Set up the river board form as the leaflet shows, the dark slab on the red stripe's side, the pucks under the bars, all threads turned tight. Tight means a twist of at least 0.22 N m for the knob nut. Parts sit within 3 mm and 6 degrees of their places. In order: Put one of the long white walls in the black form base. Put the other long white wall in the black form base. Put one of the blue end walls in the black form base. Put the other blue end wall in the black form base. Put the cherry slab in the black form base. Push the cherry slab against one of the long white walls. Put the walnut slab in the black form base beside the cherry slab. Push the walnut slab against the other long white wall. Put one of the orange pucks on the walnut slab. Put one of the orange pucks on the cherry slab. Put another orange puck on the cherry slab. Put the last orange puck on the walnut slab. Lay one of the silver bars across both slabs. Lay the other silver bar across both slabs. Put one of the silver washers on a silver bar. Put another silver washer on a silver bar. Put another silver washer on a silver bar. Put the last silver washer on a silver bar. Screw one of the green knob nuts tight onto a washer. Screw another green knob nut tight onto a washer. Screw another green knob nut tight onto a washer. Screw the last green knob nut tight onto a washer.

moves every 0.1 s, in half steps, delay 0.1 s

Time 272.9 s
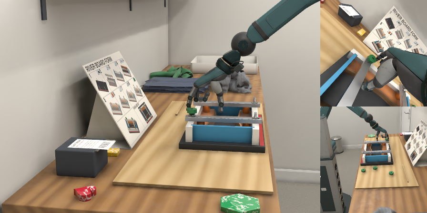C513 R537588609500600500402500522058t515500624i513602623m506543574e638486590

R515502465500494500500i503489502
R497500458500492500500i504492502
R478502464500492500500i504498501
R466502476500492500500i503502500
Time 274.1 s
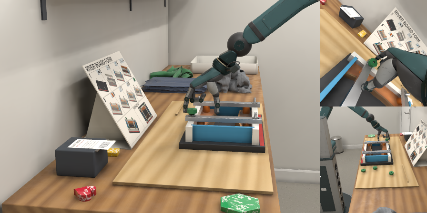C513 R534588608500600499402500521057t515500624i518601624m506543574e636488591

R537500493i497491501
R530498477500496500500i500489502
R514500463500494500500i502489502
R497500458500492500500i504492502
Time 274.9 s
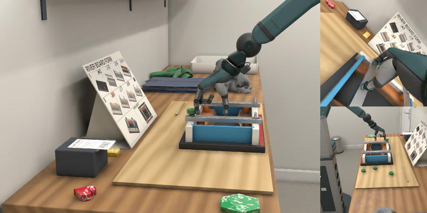C513 R538588601500600500401500517049t515500624i516584626m506543574e639486588

R473500509i499512499
Ri498511498
Ri498508499
Ri497504499
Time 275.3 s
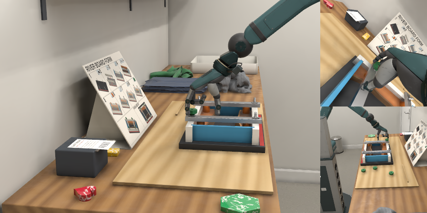C513 R533588601500600500401500516054t515500624i517594626m506543574e635488589

Ri498500500
R500500500500500500500i499496500
R499500508500502500500
R494500521500504500500i500495501
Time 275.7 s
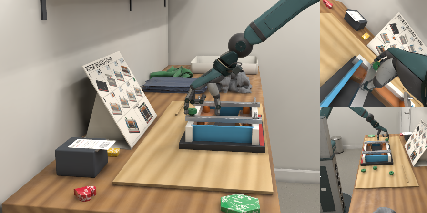C513 R533588602500600500401500516056t515500624i515597625m506543574e635488589

R499500532500506500500
R512500535500508500500i499495501
R528500528i499494501
R537500516500504500500
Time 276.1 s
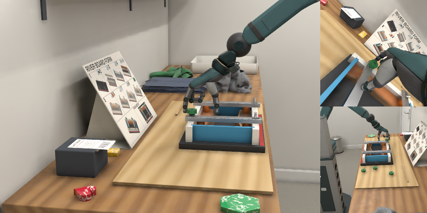C513 R533588607499600500402500520056t515500624i516597625m506543574e635488590

R539500500i500491501
R535500481500498500500i501490501
R522500470501494498500i502491501
R505502464501492498500i503495501
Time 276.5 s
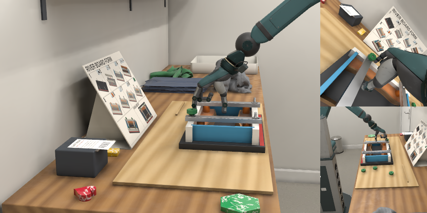C513 R540588608499600500402499522053t515500624i513592625m506543574e640485590

R487502461500492500500i503500501
R475502465500492500500i501503500
R467500481i500506500
R463500503i499505499
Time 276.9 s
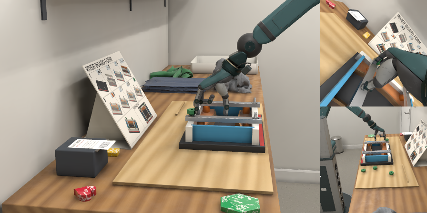C513 R539588600499600500401499516051t515500624i516587626m506543574e640486588

R468500522500504500500i499505499
R481500533500506500500
R496500539500508500500i498504499
R514500537500508500500
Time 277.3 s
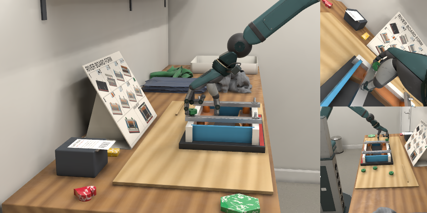C513 R532588603500600500401500517054t515500624i517594625m506543574e634488589

R528500528500506500500
R539500517500504500500i498496501
R540500501
R538500485i500491502
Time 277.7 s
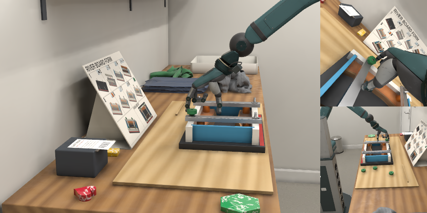C513 R536589609500600500402500521057t515500624i514600624m506543574e637487591

R529500470500496500500i502490502
R515500456500490500500i503492502
R494500455500490500500i503497501
R472502466500492500500i501501500
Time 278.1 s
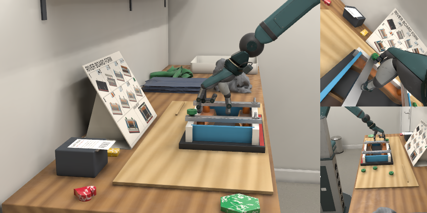C513 R542588604499600500402499519052t515500624i514590626m506543574e642485589

R460502487i501503499
R457500505
R466500521500504500500i500505499
R481500533500506500500i499504500
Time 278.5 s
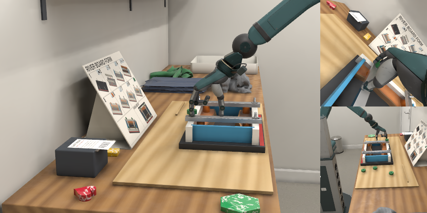C513 R535589600500600500401500515052t515500624i516591626m506543574e636487588

R498500540500508500500
R514500537500508500500
R528500528500506500500i498498500
R537500514500504500500i499496500
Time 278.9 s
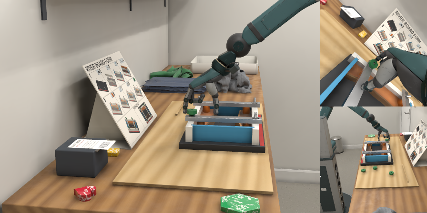C513 R533589607500600500402500520056t515500624i515598625m506543574e635488590

R539500500i499494500
R536500484500498500500i501492501
R527500468500494500500i502492501
R515500456500492500500i503493502
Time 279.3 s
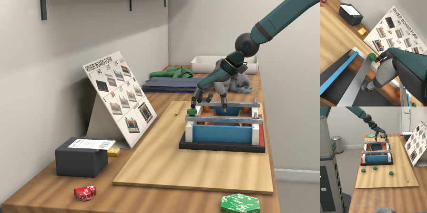C513 R540589608500600500402500522055t515500624i512596624m506543574e640486590

R493500457500490500500i504497501
R471500465501490498500i502501501
R459500484i500503500
R457500505500500500500
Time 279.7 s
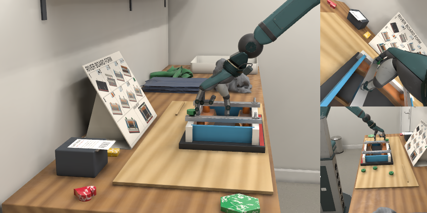C513 R539589600500600500401500516052t515500624i516590626m506543574e640486588

R468500522499504502500i499503499
R481500533499506502500
R498500538500508500500
R514500537500508500500i498500500
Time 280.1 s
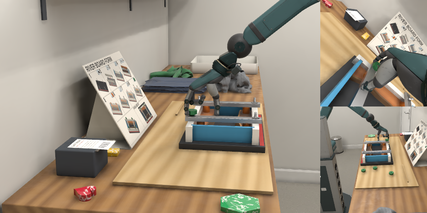C513 R532589603500600500401500517054t515500624i516594625m506543574e634488589

R527498530500508500500
R539498517i498495501
R536500507i499493501
Ri501492501
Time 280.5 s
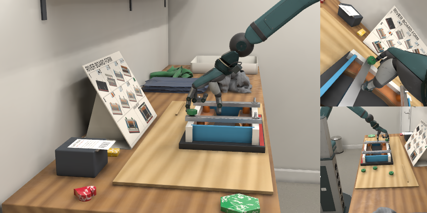C513 R536589609500600500402500522056t515500624i514599624m506543574e637487591

R507500498500500500500i502491502
hold
Ri502497501
R499502504503496499500t500512500i501489500
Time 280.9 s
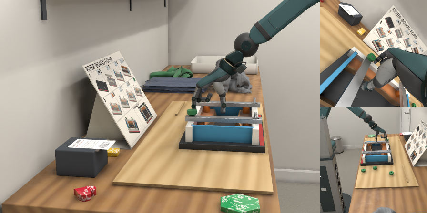C513 R539589609499600500403500522052t515500624i514591626m506543574e639486591

R497502514509492499500i501491499
R488500519513484499500t500512500i500492499
R477498515516478498500t500510500i500496500
R469500508518476498500t500503500i500495500
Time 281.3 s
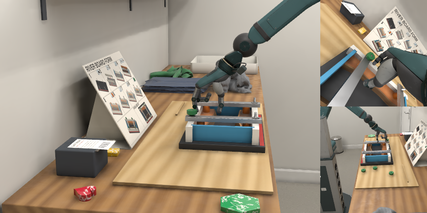C513 R538589612500600505401499516036t515511624i515581625m506543574e638487591

R467502502518476498500t500502500
R470500495517474500500t500502500i500497500
R473500487517474500500t501507499i501492499
R474500484516474502500t500502500i500499500
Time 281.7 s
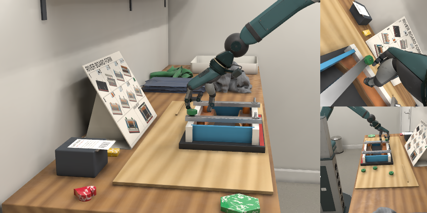C513 R531589613499598519400500497029t515515624i515576625m506543574e633489592

R480500480518474505500t501508499i501492499m500500499
R487500473518474505500t500499500i500503500m500500501
R492500471518476505500
R496500477514480503500i500505501
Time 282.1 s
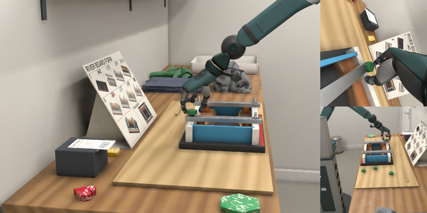C513 R526589609493595531402499478021t516522624i515572625m507543573e631490590

hold
Ri500501500
Ri500499500
hold
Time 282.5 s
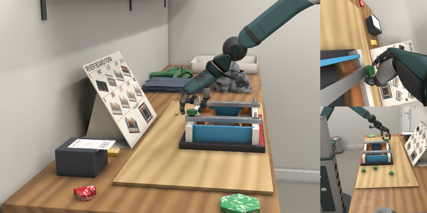C513 R525589606488593536405500469026t515519624i515576626m506543575e631490589

Rt500504500i500495500
Ri500495500
Ri500494500
Rt500503501i500495500
Rt500503501i500494500
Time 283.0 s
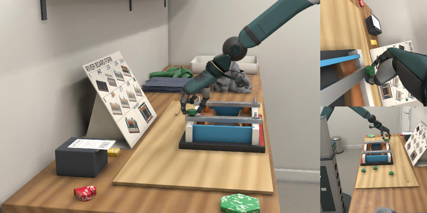C513 R525589606488593535405500469020t515522624i515570626m507543575e631490589

Rt500504500i500494500
Rt500506500i500499500
Rt500506498i500493498m500500499
Rt501517495i502482494m500500497
Rt502527490i504471489
R500500500494508498500t503531489i505468487m500500497
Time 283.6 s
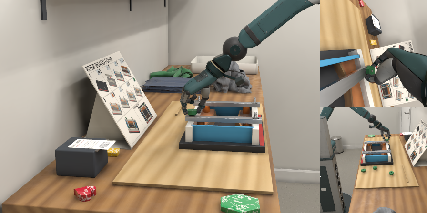C513 R525589606488593535405500469015t515526624i515567625m507543574e631490589

R499502502482520495500m500500497
R499502504476530495500i506470487m500500497
R499502504474532494500i503470487m500500497
R500502504474532494500t506531488m500500497
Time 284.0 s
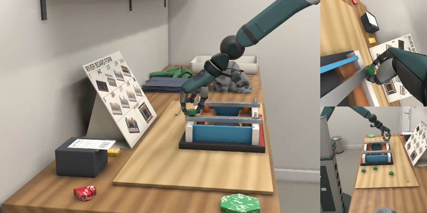C513 R525589607494596526402499482014t513526624i518566625m507543570e630491590

R500502506475532497500
R502502505477532500500m500500497
R502502505476534501500
R502502505477534504500t506530489m500500497
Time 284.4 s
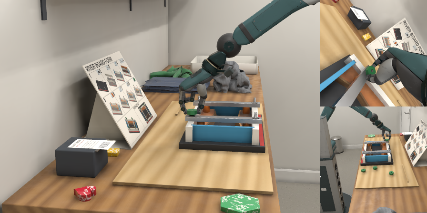C513 R525589607500600509400500506013t513526624i515566625m507543566e629492591

R502504505477532504500
R502504505477532504500
R505504504478534507500m500501499
R503504503483526506500
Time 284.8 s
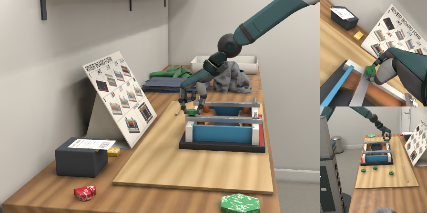C513 R525589607498600492405500530014t513526624i515566625m507543564e629491591

R504504501492512503500
R502504501497504501500
hold
hold
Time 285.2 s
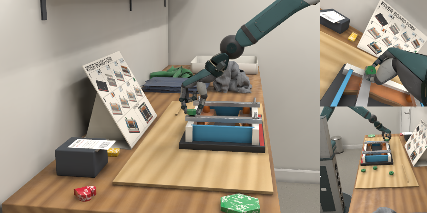C513 R525589607493599485409500541014t513526624i515566625m507544563e630491592

R502504501492512503500
R504504501484524509500
R506504502480530512500
R506504502478530513500
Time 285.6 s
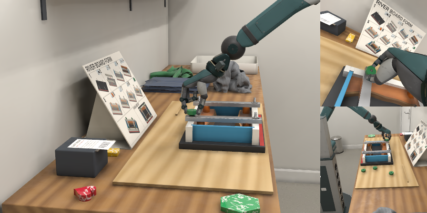C513 R525589607488597480413500548014t513526624i515566625m507544563e631491592

R506506502479530516500t508531489m500501500
R507506503479528516500
R506504502488518510500
R502504501
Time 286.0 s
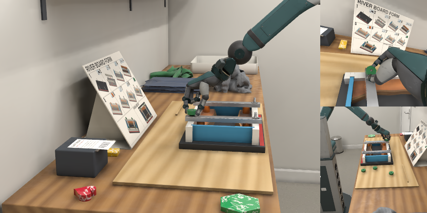C513 R526589607473591469425500566014t513527624i515566625m507545563e633490592

hold
hold
R500500500500500500500
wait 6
Rt509531488i506471488
Rt506522493i503479493
Rt502507499i501494499
Rt500499500i500501500
R500500500t500497500i500503500
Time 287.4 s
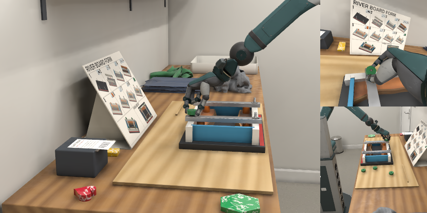C513 R526589607470590468426500568016t513526624i515567625m507545563e633489592

Rt500494500i500505500
Rt502491500i501509500m500499505
Rt502493500i501507500m500499506
Rt501497500i500503500m500500506
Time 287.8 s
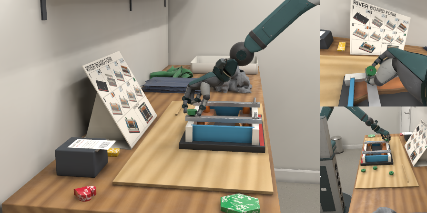C513 R526589607470590468426500568026t514519624i515575626m507545565e633489592

Rt501500500m499500506
Rm499499505
R500500500503498499500
R499502497508490495500m500500502
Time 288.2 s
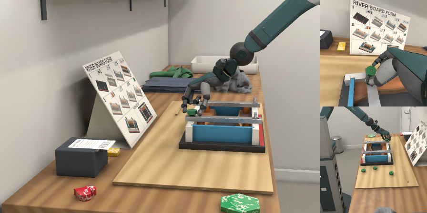C513 R526589607470590468426500568028t515517624i515576626m506544573e633489592

R497502497515480489500m500500501
R495500496526468482500
R495498496531456480500
R496498494535450481500
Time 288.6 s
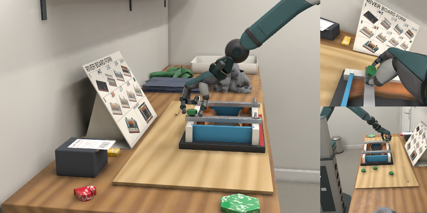C513 R526589607485596477415499552027t515517624i515576626m506543574e631490592

R496498494538448485500
R497498492537446488500
R497500490535450492500
R500500494531456497500
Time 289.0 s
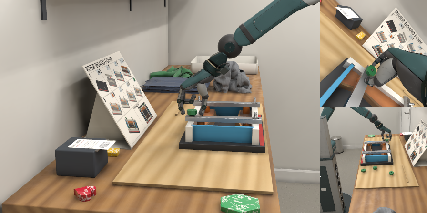C513 R525589607500600502401499516027t515517624i515576626m506543574e629491591

R500500496528460500500
R500500494523468500500
R502502494519474501500
R501500498511486500500
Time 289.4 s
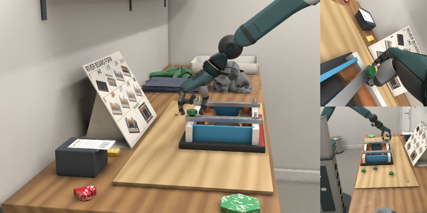C513 R525589606497598522401500488027t515517624i515576626m506543574e629491590

hold
hold
Rt500501500i500498500
R501500498t500505500i500494500
hold
